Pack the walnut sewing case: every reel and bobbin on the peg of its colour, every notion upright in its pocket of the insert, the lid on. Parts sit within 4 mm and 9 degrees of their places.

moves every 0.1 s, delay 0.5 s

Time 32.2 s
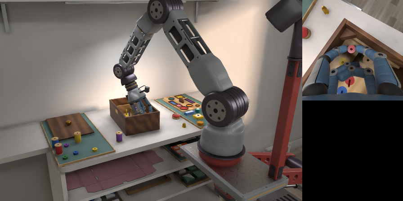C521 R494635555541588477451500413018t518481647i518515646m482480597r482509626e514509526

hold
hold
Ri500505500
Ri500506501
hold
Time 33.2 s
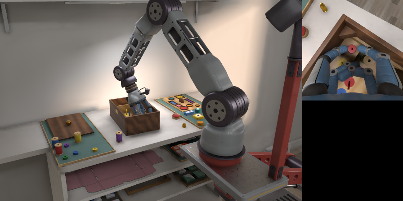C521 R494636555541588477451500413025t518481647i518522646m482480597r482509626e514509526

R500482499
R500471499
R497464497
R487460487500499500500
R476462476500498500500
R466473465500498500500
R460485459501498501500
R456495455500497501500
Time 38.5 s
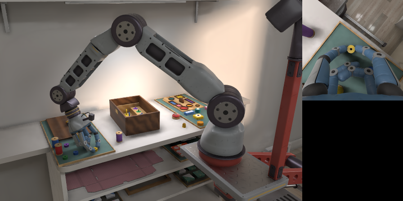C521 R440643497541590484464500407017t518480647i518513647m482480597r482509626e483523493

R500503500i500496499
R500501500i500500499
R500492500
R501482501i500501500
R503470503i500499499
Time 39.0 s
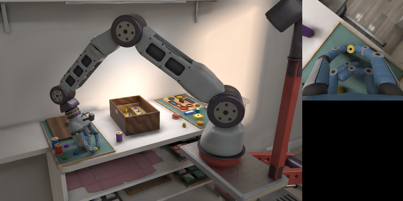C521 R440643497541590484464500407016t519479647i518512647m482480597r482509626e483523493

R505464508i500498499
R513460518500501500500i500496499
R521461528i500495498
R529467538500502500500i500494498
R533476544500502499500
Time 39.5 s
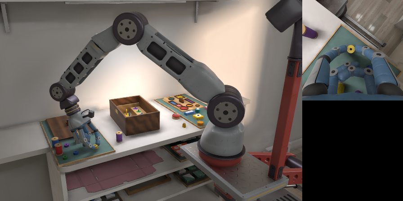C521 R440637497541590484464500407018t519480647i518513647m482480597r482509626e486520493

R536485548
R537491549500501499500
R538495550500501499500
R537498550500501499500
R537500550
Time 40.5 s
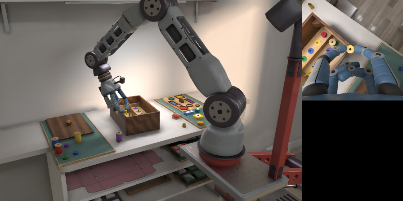C521 R472616542541589481460499409016t518479648i518511646m482480597r482509626e510504511

R515505520
R509505513
R504504506500500499500
R502503503
hold
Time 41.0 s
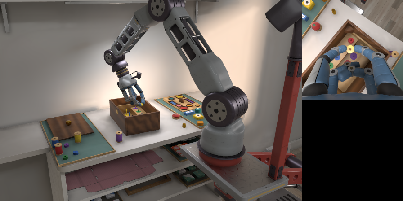C521 R486618560542588480458500409016t518479648i518511646m482480597r482509626e516505522

hold
hold
hold
hold
R500506500
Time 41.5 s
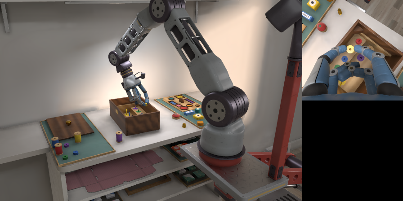C521 R489620564543588480457500410016t518479648i518511646m482480597r482509626e516506525

R500512500
R500520500
R500524499
R500524499
R500520500
R500516500
R500511500
R500508500
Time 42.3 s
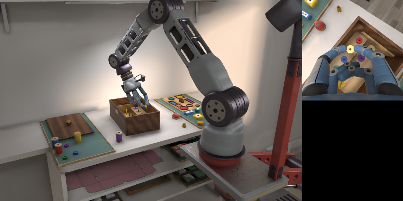C521 R489626564543588480457500410016t518479648i518511646m482480597r482509626e514510527

R500507500
hold
hold
R500500500
hold
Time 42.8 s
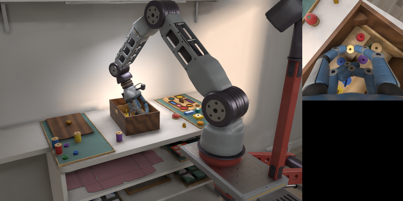C521 R489634564543588480457500410016t518479648i518511646m482480597r482509626e511513530

Rt500501500i500503500
Rt500501500
Rt500501500
Rt500500499i500503500
Rt500499500i500503500
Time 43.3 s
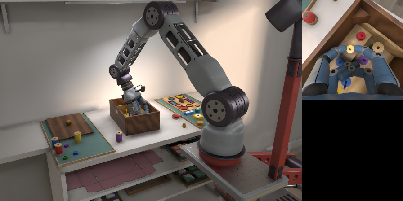C521 R489636564543588480457500410016t518479648i518511646m482480597r482509626e511514530

Rt500499500i500504500
Rt500500501i500504500
Rt500501500
Ri500502500
hold
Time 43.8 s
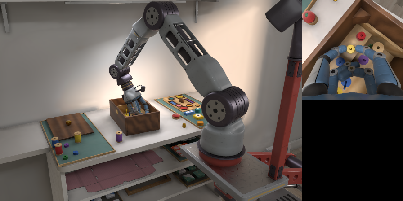C521 R489636564543588480457500410020t518478647i518515646m482480597r482509626e511514530

hold
R500491500
R500482499
R496472495501502501500
R489469488501505501500
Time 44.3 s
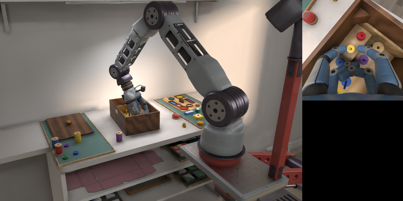C521 R489636564543588480457500410024t518479648i518519646m482480597r482509626e511514530

R478469476502512503500
R468476465503518504500
R461483457504520504500
R458490455503519504500
R457495454501518504500
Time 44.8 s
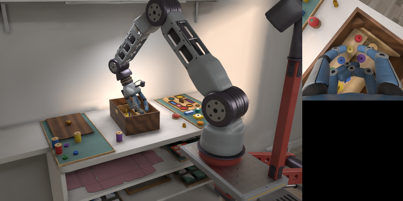C521 R486624561541589479453501412024t518479648i518519646m482480597r482509626e514508525

R457498454500518503500
R456499454500519502500
R456500454500521502500
R456503454499520502500
R456505454498520502500
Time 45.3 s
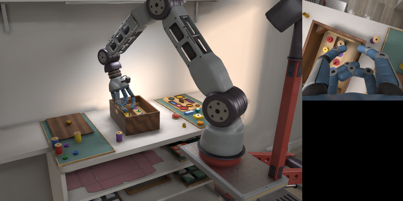C521 R467618540528592474429502430024t518479648i518519646m482480597r482509626e513503514

R457509454498521501500
R458513455497523501500
R461521459496525500500
R467528465495525499500
R477533476496519499500
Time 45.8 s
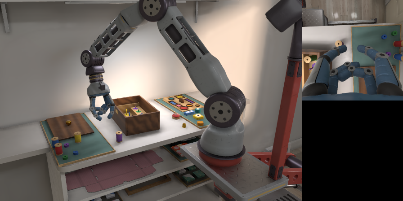C521 R445618516515593466409500459024t518479648i518519646m482480597r482509626e506504505

R486533486497512500500
R494527495
R498518498499502500500
R500510500
R500506500
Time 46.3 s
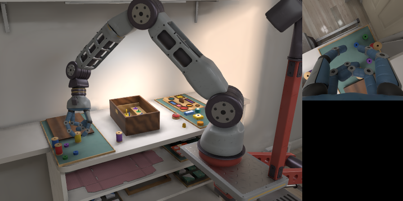C521 R427629496502591458400500497024t518479648i518519646m482480597r482509626e495511500

hold
hold
hold
hold
hold
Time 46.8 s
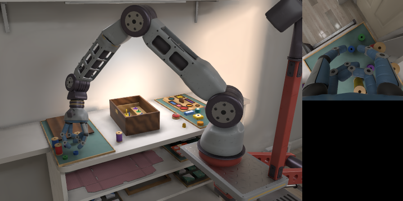C521 R425638494500590456400501502024t518479648i518519646m482480597r482509626e491516501

R500504500
R501509500
R501510500
R501508500
R500507500
R500507500
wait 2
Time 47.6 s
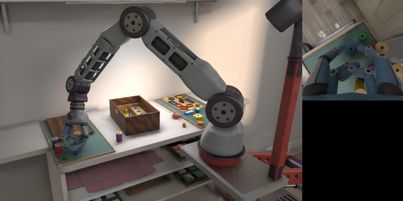C521 R425641494500590456400501502024t518479648i518519646m482480597r482509626e490517501

hold
Ri500497501
hold
hold
Ri500496500
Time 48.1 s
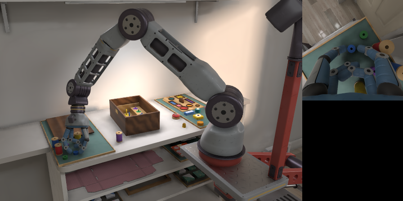C521 R426643494500590456400501502024t518479648i518519646m482480597r482509626e489519502

Ri500495499
Ri500495499
hold
Ri500496499
Ri500495499
hold
Ri500495499
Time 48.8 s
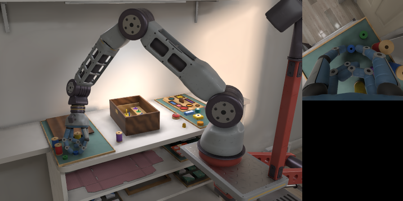C521 R426643494500590456400501502018t518479648i518513647m482480597r482509626e489519502

Rt500501500
hold
R500502500
R500503500
hold
R500501500i500501500
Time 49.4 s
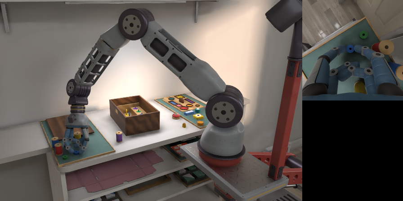C521 R426643494500590456400501502017t518478648i518511647m482480597r482509626e489519502

R500493500i500502500
R500482501i500503500
R503469503501497501500
R507463509501493502500i500500499
R515461520502484503500i500498500
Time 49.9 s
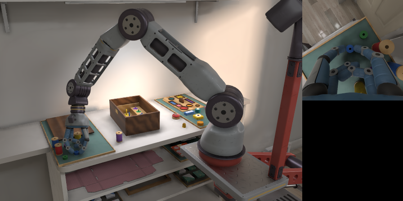C521 R426643494500590456400501502017t519477648i518511647m482480597r482509626e489519502

R522463531503475503500i500498500
R529469539504472502500i500497500
R533477545503473501500i500496499
R536485549502475500500i500495499
R537490550502478500500i500494498
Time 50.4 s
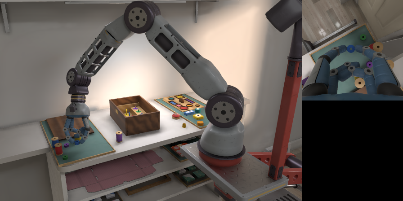C521 R430626500503591458401497486019t519478648i518513647m482480597r482509626e496511501

R538495550502481499500
R538498550501483498500i500496498
R537500551500484497500
R538500551500486497500i500499499
R538502551500487497500
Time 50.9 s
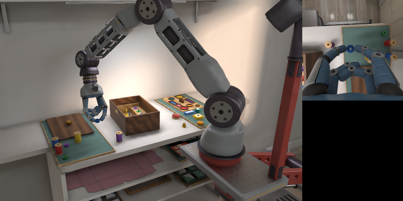C521 R446617522516593466415496448017t519477648i518511647m482480597r482509626e506505508

R537502551500486497500
R535503549500485496500
R533503545499484496500
R529505538499485495500
R523506531499487495500
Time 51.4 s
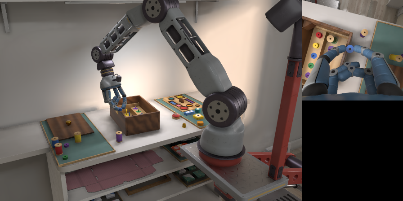C521 R467616551528592472433498426018t519477648i518511646m482480597r482509626e511506519

R515506521499491497500
R509506513499495498500
R505504506500497499500
R502502503500498499500
hold
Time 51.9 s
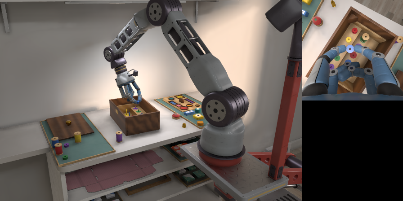C521 R481618570539589479452500412018t519477648i518511646m482480597r482509626e514510528

hold
hold
R500501500
hold
hold
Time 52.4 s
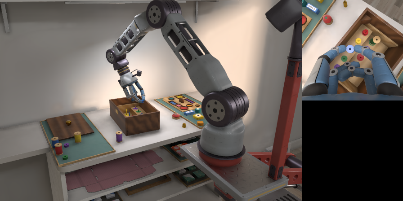C521 R484620574543588480457500410018t519477648i518511646m482480597r482509626e513512531

hold
R500506500
R500513500
R501521500
R501524500
R501524500
R500521500
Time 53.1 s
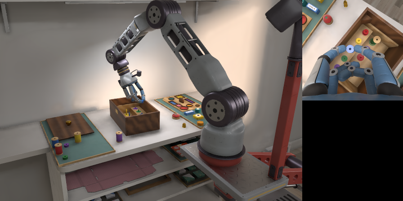C521 R484621574542588480457500410018t519477648i518511646m482480597r482509626e513513531

R500515500
R500511500
R500508500
R500507500
R500504500
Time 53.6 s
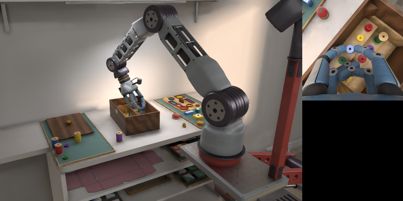C521 R484632574543588480457500410018t519477648i518511646m482480597r482509626e510518534

hold
hold
Rt500499500i500503500
Rt500499500
Rt500501500
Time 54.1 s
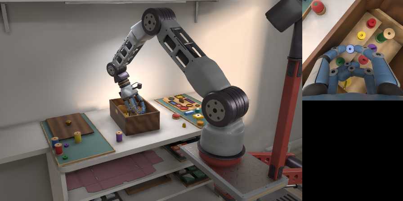C521 R484636574543588480457500410018t519477648i518511646m482480597r482509626e509520535

Rt500501500i500503500
Ri500504500
Ri500504500
hold
hold
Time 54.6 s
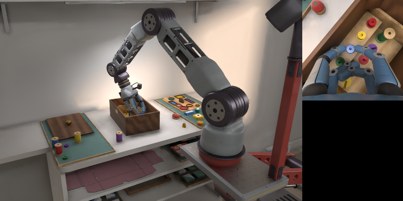C521 R484636574543588480457500410021t519477648i518513646m482480597r482509626e509520535

hold
R500492500
R499483499
R496473494500498500500
R491469486500495500500
R481471473500487501500
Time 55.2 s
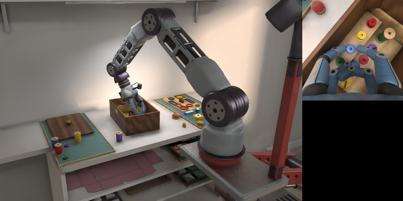C521 R484636574543588480457500410024t519477648i518518646m482480597r482509626e509520535

R472477460500479501500
R466484452500475501500
R465489449500476501500
R464493448500478501500
R464496448500479501500
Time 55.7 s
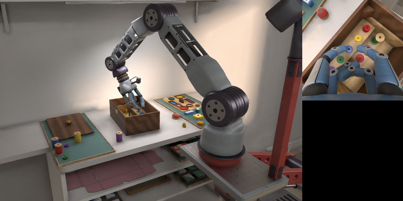C521 R480624569543589484465500406024t519477648i518518646m482480597r482509626e510512527

R464498448499480501500
R464499448499481501500
R464500448499479501500
R464500448500476501500
R464500448500477501500
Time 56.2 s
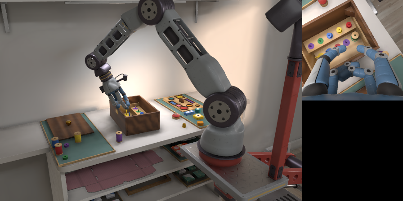C521 R464618545545589502503500400024t519477648i518518646m482480597r482509626e504507507

R464502449500480500500
R465504449499480500500
R465506449499479500500
R465509449500476501500
R465514450500474501500
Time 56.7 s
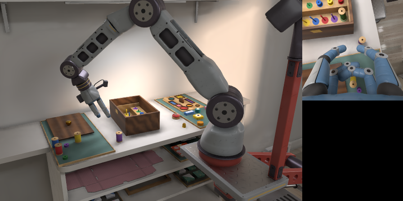C521 R444618516539590520545500411024t519477648i518518646m482480597r482509626e497508489

R469520454500472500500
R473526460500472500500
R481529471500479500500
R488529483500487501500
R495524493500494501500
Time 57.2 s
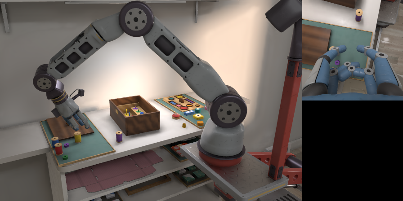C521 R427621492530590532574500432024t519477648i518518646m482480597r482509626e488515473

R499516497
R500509500
R500505500
hold
hold
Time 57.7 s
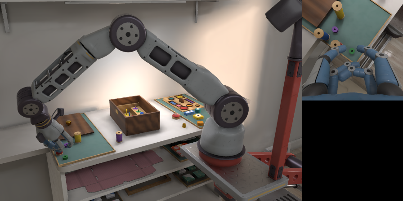C521 R417635476516590541593500464024t519477648i518518646m482480597r482509626e482523463

hold
hold
hold
R501504501
R503508501
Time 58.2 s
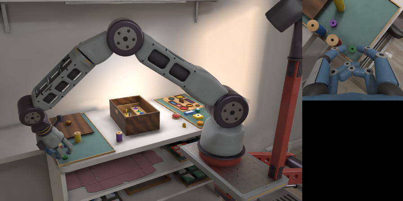C521 R417638476516590541593500464024t519477648i518518646m482480597r482509626e482525463

R503510500
R501508500
R500508500
R500506500
R500504500
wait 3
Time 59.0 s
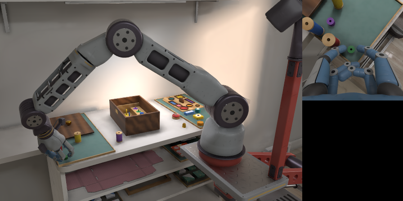C521 R417642476516590541593500464024t519477648i518518646m482480597r482509626e480526463

Ri500497501
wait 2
Ri500496500
Ri500496500
Ri500496500
Ri500496500
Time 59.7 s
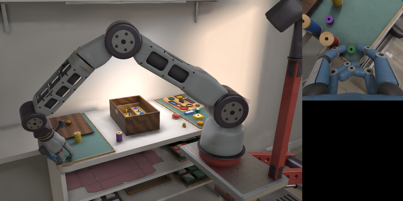C521 R417643476516590541593500464022t519477648i518515647m482480597r482509626e480527463

hold
Ri500498499
Ri500497499
hold
Ri500497499
hold
R500501500
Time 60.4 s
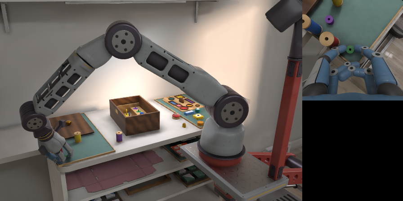C521 R417643476516590541593500464017t519477648i518511647m482480597r482509626e480527463

R500503500
hold
R500501500i500500499
R501492500
R501482501
R503471504i500499500
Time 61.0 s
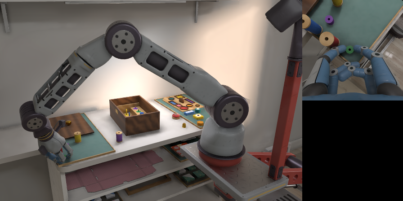C521 R417643476516590541593500464017t519477648i518510647m482480597r482509626e480527463

R506467510i500498500
R514463521500501500500
R521465532500502500500i500497500
R527471541501503500500
R530479546501503500500
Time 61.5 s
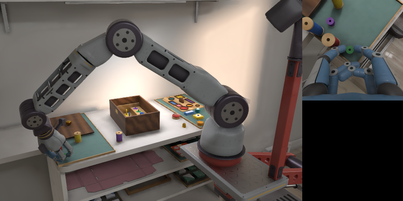C521 R418639477516590541593500464018t519477648i518510646m482480597r482509626e483523463

R533485549501502500500
R534488551501502500500
R534492551i500498499
R533494551501501499500
R533496551501501499500
